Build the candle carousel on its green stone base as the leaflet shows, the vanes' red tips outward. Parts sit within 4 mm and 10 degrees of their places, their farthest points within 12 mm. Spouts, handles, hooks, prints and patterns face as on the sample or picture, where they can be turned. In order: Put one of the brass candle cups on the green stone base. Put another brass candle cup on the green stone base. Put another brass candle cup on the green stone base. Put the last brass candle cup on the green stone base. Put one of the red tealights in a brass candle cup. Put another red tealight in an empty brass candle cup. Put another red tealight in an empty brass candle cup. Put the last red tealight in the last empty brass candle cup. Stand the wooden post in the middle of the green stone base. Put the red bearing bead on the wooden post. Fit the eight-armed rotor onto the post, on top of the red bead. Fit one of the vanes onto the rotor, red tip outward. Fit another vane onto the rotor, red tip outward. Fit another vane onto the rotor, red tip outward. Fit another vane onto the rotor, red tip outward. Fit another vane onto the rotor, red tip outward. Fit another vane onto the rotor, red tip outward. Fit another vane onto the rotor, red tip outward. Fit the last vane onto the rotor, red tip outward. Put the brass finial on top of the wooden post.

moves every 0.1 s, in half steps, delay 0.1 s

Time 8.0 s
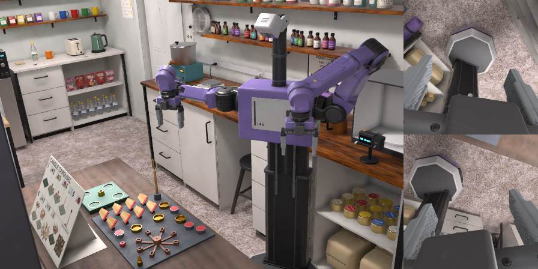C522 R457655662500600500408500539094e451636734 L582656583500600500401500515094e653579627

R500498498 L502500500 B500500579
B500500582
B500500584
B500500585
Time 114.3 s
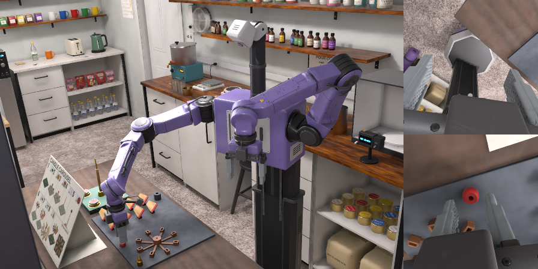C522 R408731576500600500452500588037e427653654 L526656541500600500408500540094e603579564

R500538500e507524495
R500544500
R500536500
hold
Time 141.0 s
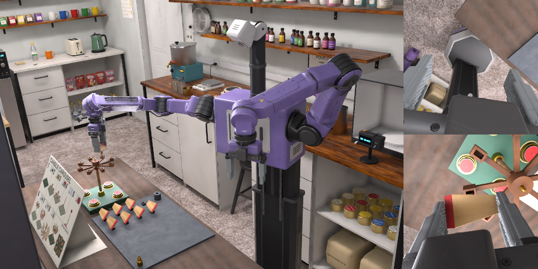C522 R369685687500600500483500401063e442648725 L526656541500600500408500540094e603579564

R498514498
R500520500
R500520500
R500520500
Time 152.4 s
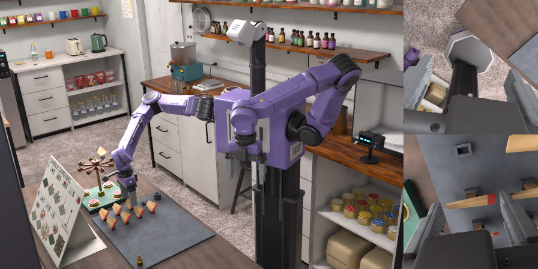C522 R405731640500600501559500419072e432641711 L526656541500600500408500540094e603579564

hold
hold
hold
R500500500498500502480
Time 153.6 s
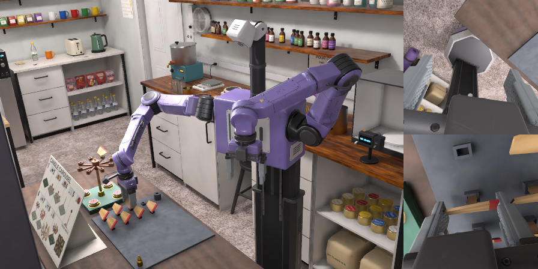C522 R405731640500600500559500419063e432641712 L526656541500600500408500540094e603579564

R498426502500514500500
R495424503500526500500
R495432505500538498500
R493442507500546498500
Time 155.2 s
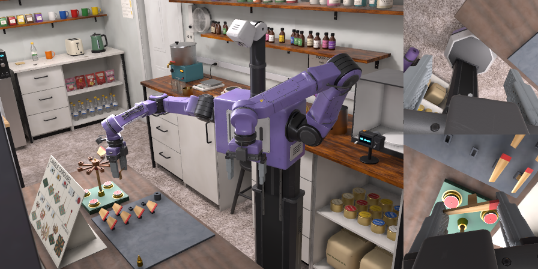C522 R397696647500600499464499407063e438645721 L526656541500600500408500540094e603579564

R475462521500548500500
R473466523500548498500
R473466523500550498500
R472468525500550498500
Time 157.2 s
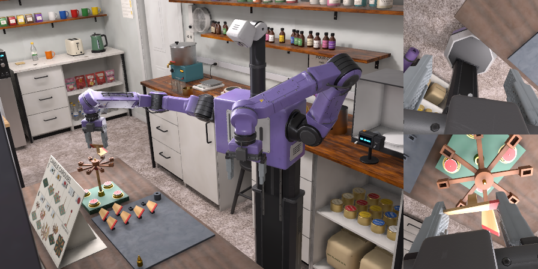C522 R370675671501600497403502523063e436641719 L526656541500600500408500540094e603579564

R465486532500550500500
R465490532502550500500
R465492534502550500500
R463496533500548498500
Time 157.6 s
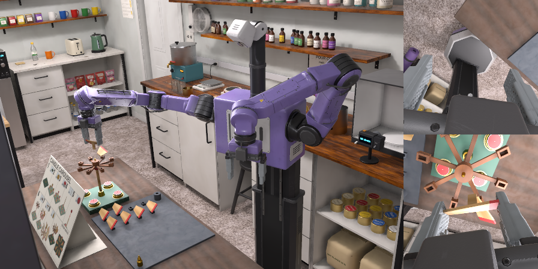C522 R364673676501600497414502550063e435639717 L526656541500600500408500540094e603579564

R463502531500548498500
R465512532500548498500
R468524528500548500500
R474542525500542500500
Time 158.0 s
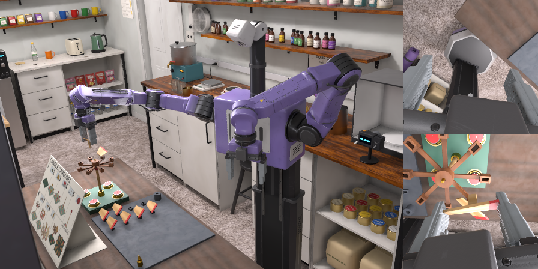C522 R358674681502600497431503572063e433637714 L526656541500600500408500540094e603579564

R482556517500532500500
R490556510
R495548505
R498530502
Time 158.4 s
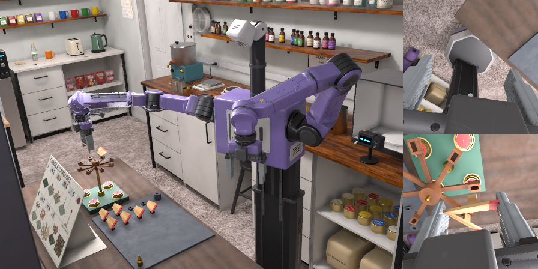C522 R356683684502600497442503581063e433638714 L526656541500600500408500540094e603579564

hold
hold
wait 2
R500506500502502500500
R502514502504502499500
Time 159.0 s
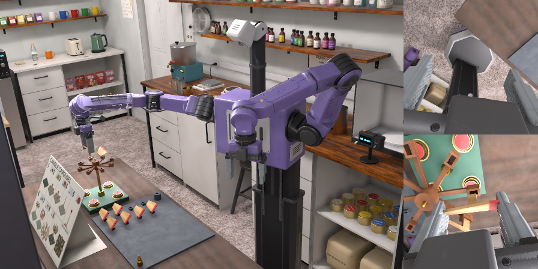C522 R356685684501600497442503581063e433639714 L526656541500600500408500540094e603579564

R502520502504502499500
R500522500
R500522500
R500520500
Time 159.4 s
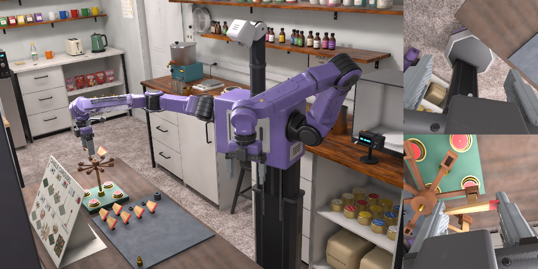C522 R356688684502600499443502582063e433639714 L526656541500600500408500540094e603579564

R500514500
hold
hold
R500506498
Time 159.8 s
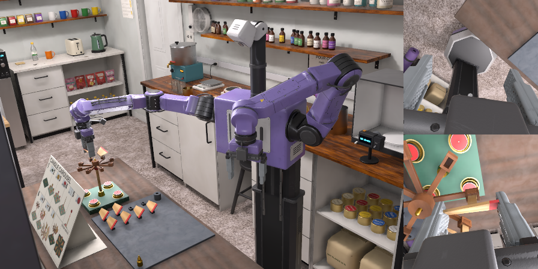C522 R356690684501600499443502582063e433639714 L526656541500600500408500540094e603579564

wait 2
R500512498
R500518498
R500522498
R500522498
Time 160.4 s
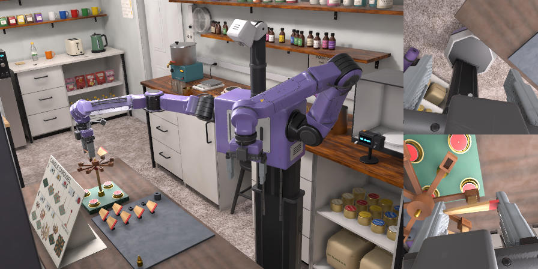C522 R356691684501600499443501582063e433639714 L526656541500600500408500540094e603579564

R500518498
hold
R500512498500500502500
R498504498499500504500
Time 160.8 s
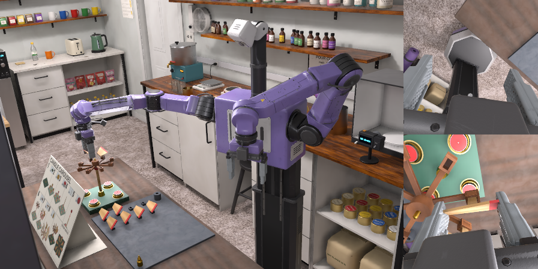C522 R356691684500600499443501582063e433639715 L526656541500600500408500540094e603579564

R497498495500498508500
R497492495500498510500
R497492495
hold
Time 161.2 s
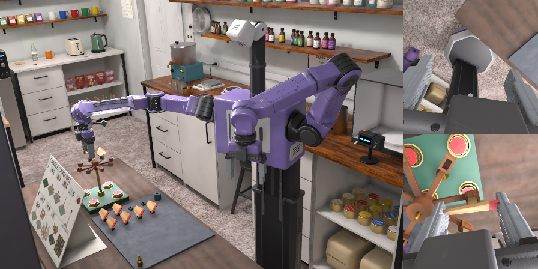C522 R355691683496600499442498582063e435641716 L525656541500600500408500540094e603579564

hold
hold
hold
R500498500498500500510
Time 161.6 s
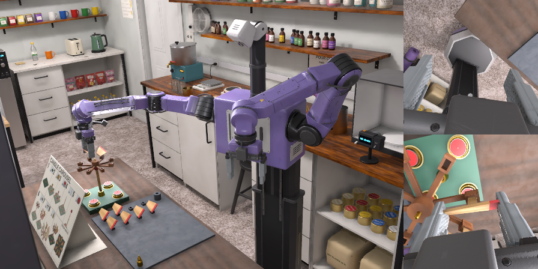C522 R355690683495600499442498582063e435641717 L526656541500600500408500540094e603579564

R500498500500500500509
hold
R500500500500500500500
hold
hold
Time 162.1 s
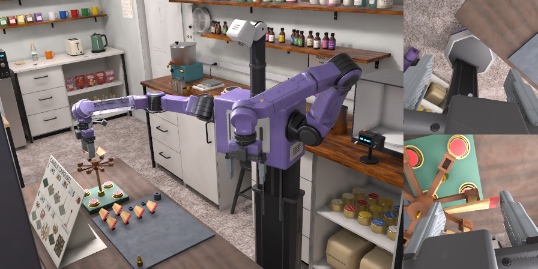C522 R355690683495600499442498582072e435641717 L526656541500600500408500540094e603579564

R502484500
R502464498
R506436493
R512422482
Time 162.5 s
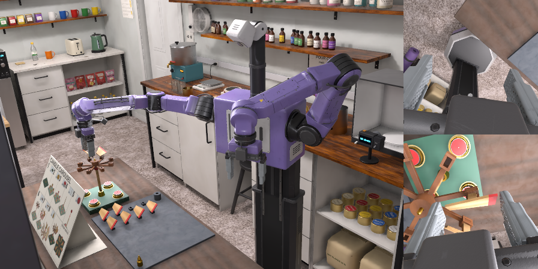C522 R356686683495600499442498582072e435640717 L525656541500600500408500540094e603579564

R532430453
R554452427500500498500
R568486406
R576512397501500496500
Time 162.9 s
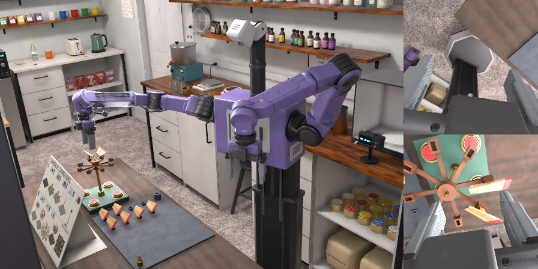C522 R361676675495600499442498582072e435640717 L526656541500600500408500540094e603579564

R576534395501498496500
R576544395501498494500
R576550395
R576552395
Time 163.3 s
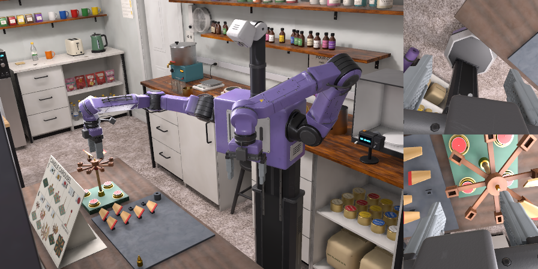C522 R375682656497600500442499581072e434639715 L526656541500600500408500540094e603579564

R578554396501500496500
R576556397
R571560404499498496500
R564568415499498496500
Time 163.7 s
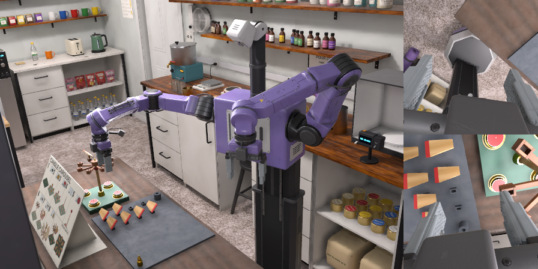C522 R387691639499600501442499581072e431637710 L526656541500600500408500540094e603579564

R545580442
R525592468
R510600490
R502600498
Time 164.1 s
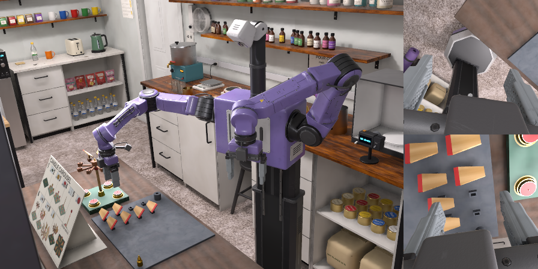C522 R393705631500600501441500581072e429636705 L526656541500600500408500540094e603579564

R500596502e492518488
R500584500
R500568500
R500548500
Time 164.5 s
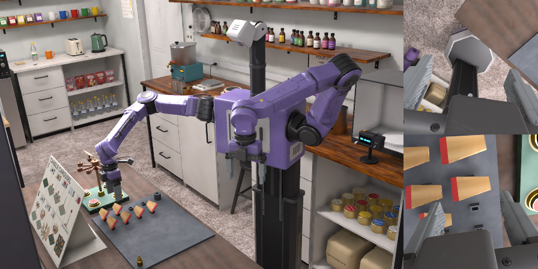C522 R393720631500600500441500581072e428639703 L526656541500600500408500540094e603579564

R500528502
hold
R502504500
hold
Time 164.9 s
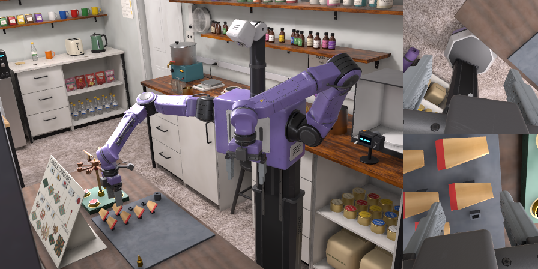C522 R393723631500600500441500581072e427639702 L526656541500600500408500540094e603579564

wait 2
R500512500
R500526500
R500538500
R500544500
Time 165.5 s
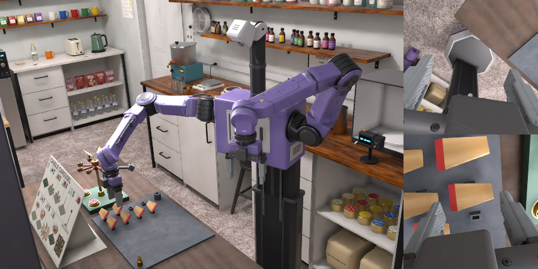C522 R393726631500600500441500581072e427639701 L526656541500600500408500540094e603579564

R500540500
R502534500
R500520500
R500510500
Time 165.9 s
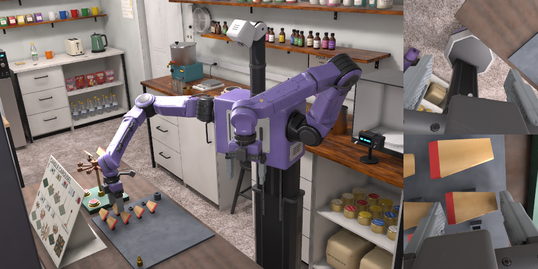C522 R393732631500600500441500581072e426640698 L526656541500600500408500540094e603579564

hold
hold
hold
R500500500500500500480
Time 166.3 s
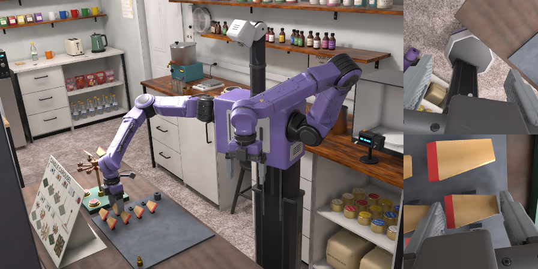C522 R393733631500600500441500581072e426640698 L526656541500600500408500540094e603579564

hold
hold
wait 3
R500482500
R500464500
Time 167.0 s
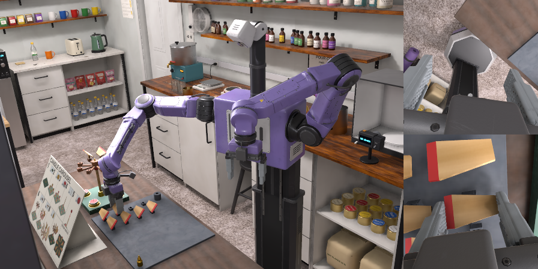C522 R393733631500600500441500581063e426640698 L526656541500600500408500540094e603579564

R500436500
R499414504
R494390509
R489374516
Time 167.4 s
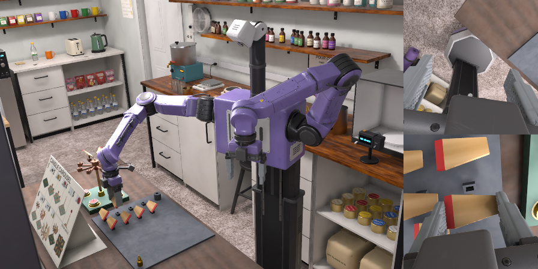C522 R392720632500600500441500581063e428638703 L526656541500600500408500540094e603579564

R483366525500500500500
R476364536
R466370548
R457378561
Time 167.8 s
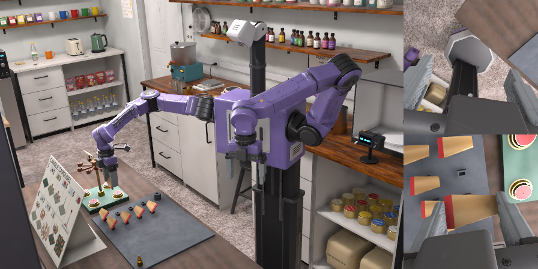C522 R389700636500600499441500581063e430637708 L526656541500600500408500540094e603579564

R448390573
R445408581500498500500
R448444575
R457480563
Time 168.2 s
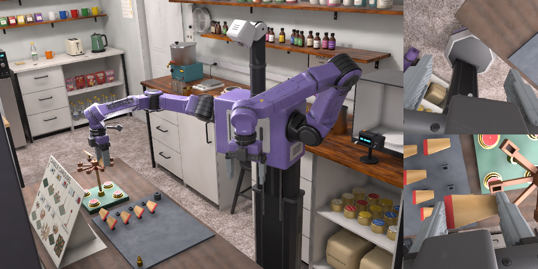C522 R380682649500600498440501580063e433638714 L526656541500600500408500540094e603579564

R473512541
R486526520
R496524507
R500514500
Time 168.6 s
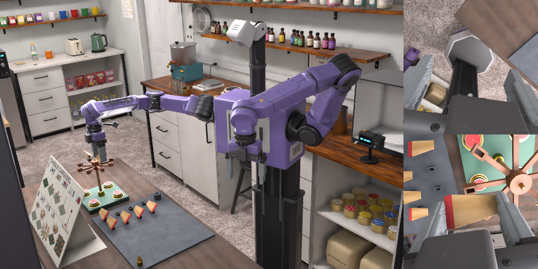C522 R377684654500600499440501580063e434640715 L525656541500600500408500540094e603579564

hold
hold
hold
R498506502498500498500
R498512502496500497500
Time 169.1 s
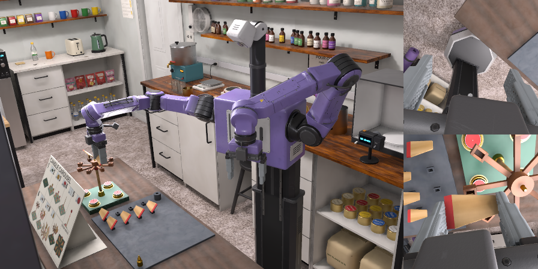C522 R377685654500600499440501580063e434640716 L526656541500600500408500540094e603579564

R498518502496500497500
R500518502
R500520502
R502520500
